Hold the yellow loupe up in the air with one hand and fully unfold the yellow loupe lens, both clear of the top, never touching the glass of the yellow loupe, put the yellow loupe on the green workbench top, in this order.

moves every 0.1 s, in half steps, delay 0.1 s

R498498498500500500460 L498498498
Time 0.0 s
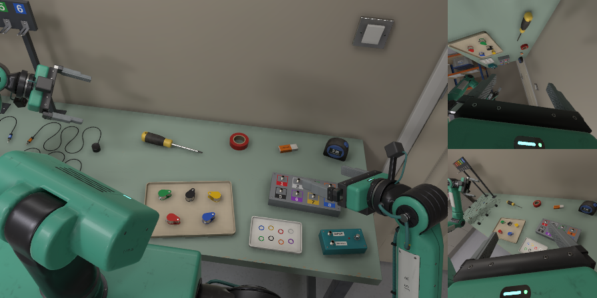C547 R564667389445548569583523551110e604720303 L419677455590542514507456589110e343719386

R484500506500498496460
R464502520502492490460
R440490534502486486460
R424472544502484482473
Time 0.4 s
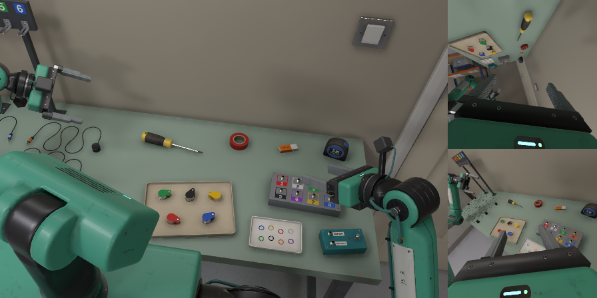C547 R557667393444551566581518556048e608713305 L419677455590542514507456589110e342719386

R434468538502488484500
R458476522502492490500
R472484512502494496500
R476486510500494496500e518436500
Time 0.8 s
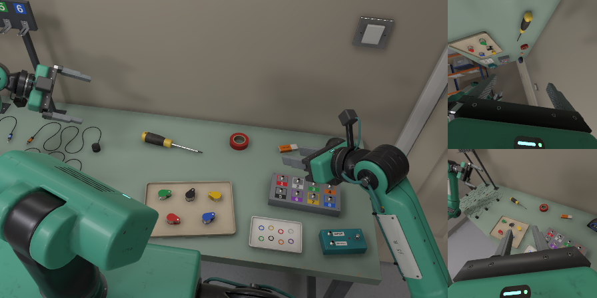C547 R546662400445556562578510561042e616693309 L419677455590542514507456589110e342719386

R474486512500492496500e520414490
R476488512500494496500e516416490
R478488512500496496500e508448512
R472488516500494494500e496500562 L504500496502498502460
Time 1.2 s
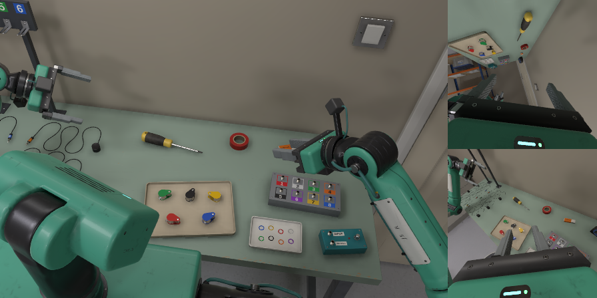C547 R541660403444558559576508564042e620677308 L419677455590542514507456589110e342719386

R460492524500488490500 L510502494502496506460
R450496530498484488500 L514502492504496510460
R444500530498484486500 L516500488504496514460
R438522530498480482500 L532500476508492522476
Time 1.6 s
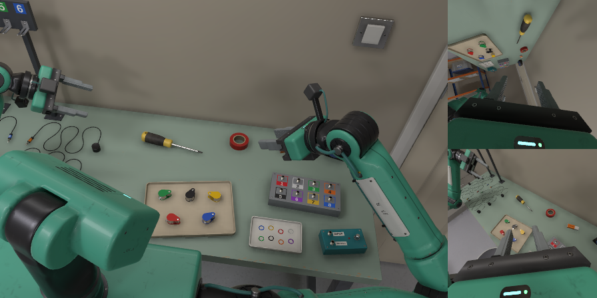C547 R532659410443564552569503572042e615684333 L422677453586548518507454589044e342718387

R434552532496474478500 L546500464512488528500
R442578528494472480500 L558496454516488532500
R456590522494474482500 L564494448518490532500
R468600514494476484500 L572492440522494532500
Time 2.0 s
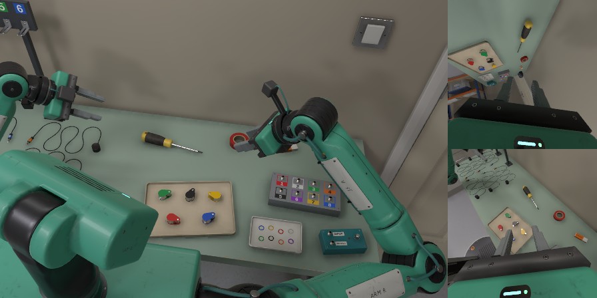C547 R520675416445574538554497584042e607690349 L434677444571563531511446584040e343711392

R472602510494478486500 L576492436524496530500
R476606506494478486500 L580494436526496526500
R480604506494476486500 L582498436526498524500
R482604504494476486500 L582500438528500522500
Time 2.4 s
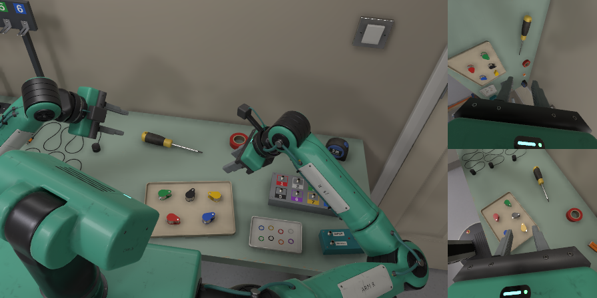C547 R514698419447581525538496593042e603699351 L451677431556569546521435573040e354704404

R482606502494474486500 L586504442532502520500
R482602504494472484500 L586510448534502516500
R482592504494472484500 L580512456534502512500
R482566504494476488500 L562512466528504506500
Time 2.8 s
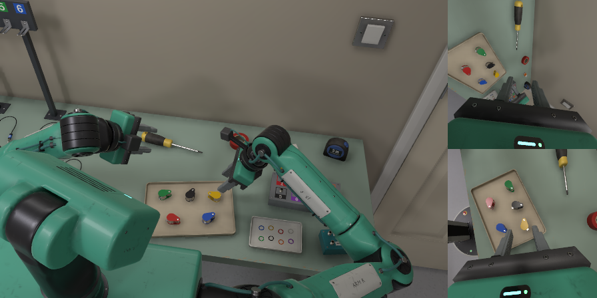C547 R511721420453588510517498598042e598706354 L469679420548562562530422554040e373699413

R486536504496484490500 L542508480520504504500
R492512502498492494500 L518504490510502502500
R496502498
hold
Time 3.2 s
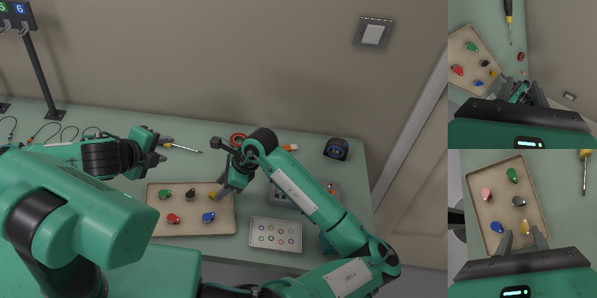C547 R509726421456590504509500600042e595707357 L475680418548557567533418546040e379699414

R498498498 L498498498
hold
hold
R498496498
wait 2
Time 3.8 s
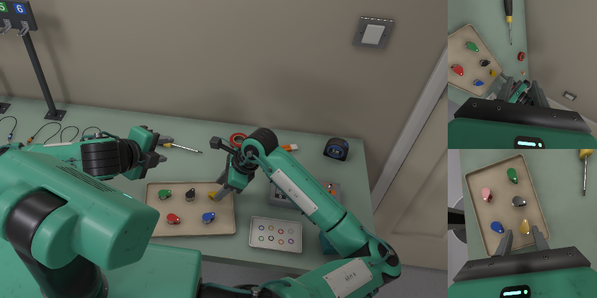C547 R509726421456590504510500600042e595707357 L475680418548557567533418547040e379699414

R498498498
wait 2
R494512502500504500500
R490528506500508500500
R492536506 L498498498
R496534502
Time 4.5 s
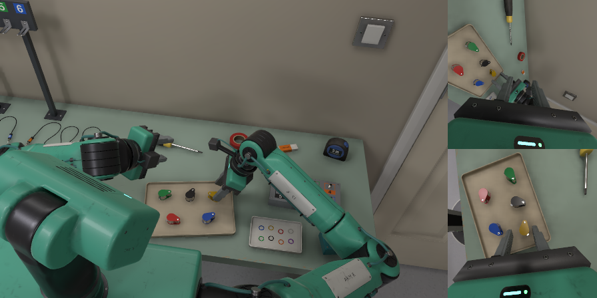C547 R507730422456590506513500599042e594710357 L475680418548557567533418547040e379699414

R498528498
R500518496
R500506498
hold
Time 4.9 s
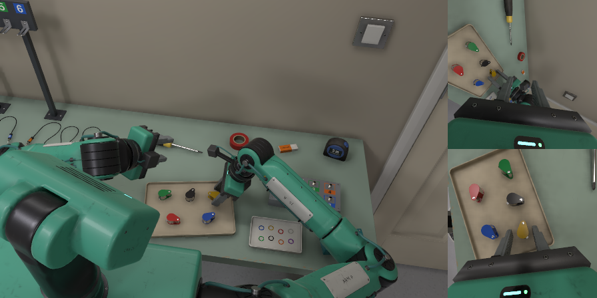C547 R508735422456590506513500599042e594711355 L475680418548557567533418547040e379699414

hold
R500500500500502500500
R500502500500502500473
hold
